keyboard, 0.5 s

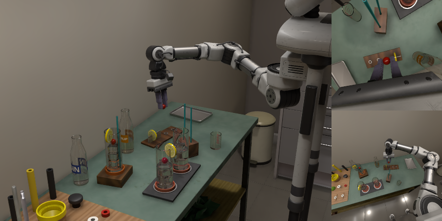R -20 670 1656, 12 99 -12, -66 -1 -75, 20. Base. Camera 1701, 0 39 92, 100 1 0

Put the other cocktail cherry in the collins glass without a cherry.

> d24 r57 s89 i3 e1 j3 x2
